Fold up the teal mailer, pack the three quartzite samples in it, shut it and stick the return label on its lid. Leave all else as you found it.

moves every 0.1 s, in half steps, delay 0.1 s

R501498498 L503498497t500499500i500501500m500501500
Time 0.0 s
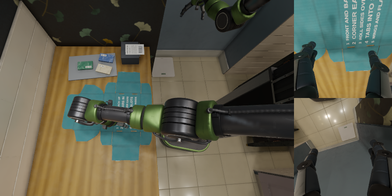C570 R591679472500600500402500518126t500425646i512574647m488574647e605616395 L467679284500600500598500482126t500575645i512426647m488426647e529593272

R491498472500494503500 L503500503502508504500t500491500i500509500m500509500
R476498437501484506500 L501504511502520510500t500488500i500512500m500512500
R461500402501476508500 L502508517503532515500t500489500i500511500m500511500
R454498385501472508500 L502508520503538518500t500489500i500511500m500511500
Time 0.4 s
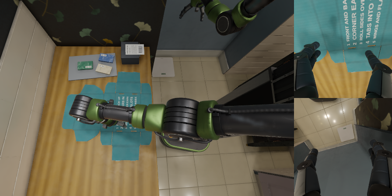C570 R588680465498600500401498511126t500425646i512574647m488574647e607618387 L467680286496600501596504473109t500564646i512438647m488438647e532596273

R452498381501470508500 L502508520502540520500t500489500i500511500m500511500
R449498382500468510500 L502506523502540520500t500489500i500511500m500511500
R447498385500468510500 L500504523502538520500t500489500i500511500m500511500
R441496388500468510500 L500502523503538518500t500489500i500511500m500511500
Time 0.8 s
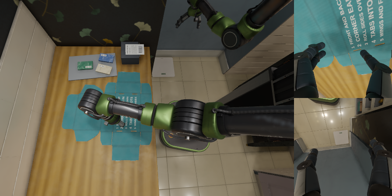C570 R579679444493600500400493493126t500425646i512574647m488574647e613620371 L466681290485599505586515451082t500550646i512451647m488451647e540602275

R439494391500466510500 L500500523503538518500t500489500i500511500m500511500
R436492391498466512500 L501500521503540518500t500494500i500505500m500505500
R433490392500464513500 L501498521504540521500t500493499i500505499m500505499
R431488395500464513500 L501496521504540521500t500497500i500504500m500504500
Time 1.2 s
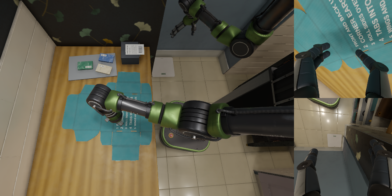C570 R566678424487599498405487471126t500425646i512574647m488574647e621620363 L465682295475596512568526432060t500539645i512461646m488461646e547606275

R425486398500462513500 L500494523504540521500t500493499i500505499m500505499
R422486403499462514500 L500492523502540520500t500484497i500513499m500513499
R416484406497460513500 L500492523502538520500t500496500i500503500m500503500
R413482411499460514500 L500490523503538518500t500505501i500498501m500498501
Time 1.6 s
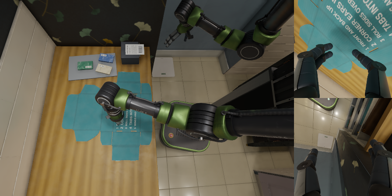C570 R553676407481598494415480450126t500425646i512574647m488574647e626620363 L465680299468593520547534419044t500530645i512469646m488469646e554610274

R409478416499458514500 L500488523503538518500
R405476420499458514500 L500484523503540518500
R400472427499458514500 L499482520504540521500i500499500m500499500
R398470432499458514500 L499482520504540521500
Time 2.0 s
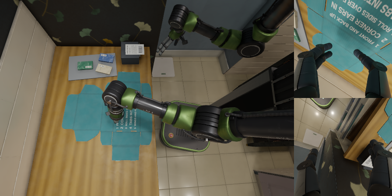C570 R536672394475596489432474432126t500425646i512574647m488574647e623620367 L464678303464589530523539411054t500536646i512465647m488465647e560613273

R395466438500456513500 L498480522504538521500
R392464446501456514500 L500478523503538518500
R389460456500456516500 L497476523503538518500
R388460463500456516500 L498476522503540518500
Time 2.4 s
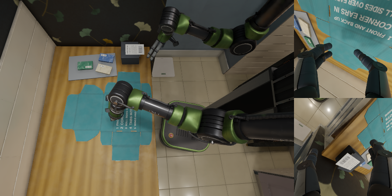C570 R520667385472595483451471418126t500425646i512574647m488574647e612620369 L464675307463584538501542409055t500536646i512465647m488465647e565615271

R386458472499456514500 L498474522504540521500
R384456478500456513500 L500470523504540521500
R384452488501456514500 L500468523504538521500
R384452494501458514500 L498466522503538518500
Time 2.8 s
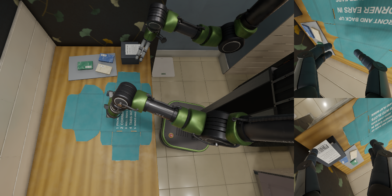C570 R500660381471592475476468408126t500425646i512574647m488574647e597619370 L463670311463579548475542413055t500537646i512465647m488465647e569617269

R409460498500466513500 L499474517503530515500
R446476500 L500484510502518510500
R480488502
hold
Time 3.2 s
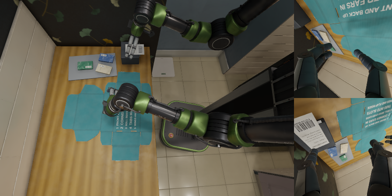C570 R488655381470591471491467406126t500425646i512574647m488574647e588616371 L462667313465576554461541417055t500537646i512465647m488465647e571617269

hold
hold
L501498498
R501500498
hold
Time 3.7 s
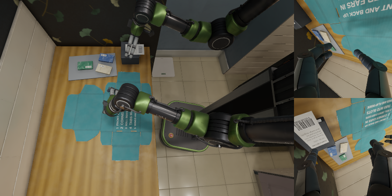C570 R488654381470591471492467406126t500425646i512574647m488574647e588616371 L463667313465576554461541417055t500537646i512465647m488465647e571617269

R504498498 L503496500
hold
hold
hold
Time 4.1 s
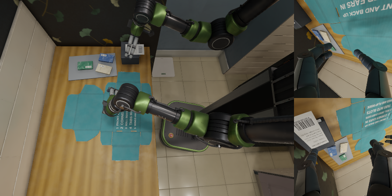C570 R488654381470591471491467406126t500425646i512574647m488574647e588617371 L463667313465576554461541417055t500537646i512465647m488465647e571617269

hold
B500501502
B500505512
B501512529
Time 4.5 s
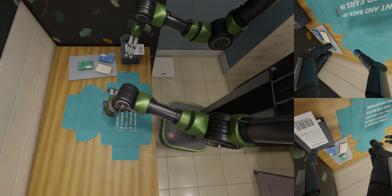C570 R487655377470591470494467406126t500425646i512574647m488574647e587617370 L462666308463576553463540416055t500537646i512465647m488465647e571617267

B501520546
B501524555
B500525556
B500522550
